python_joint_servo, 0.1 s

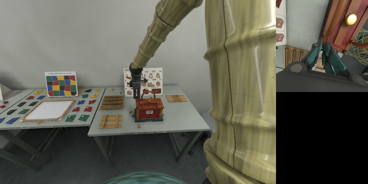R joints 150 3 10 112 -13 -40 119, 686 -161 189, 0 -1 -100, -98 20 -1, 11. Torso joints 605. Base. Camera 135 -23 648, 78 -21 -60, -26 -97 0
arm.servo_j([2.621, 0.059, 0.173, 1.947, -0.233, -0.697, 2.078])
arm.gripper.move(0.011)
torso.move(0.605)
base.move(0.000, 0.000, 0.000)

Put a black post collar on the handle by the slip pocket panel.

arm.servo_j([2.611, 0.055, 0.170, 1.950, -0.233, -0.679, 2.078])
arm.gripper.move(0.000)
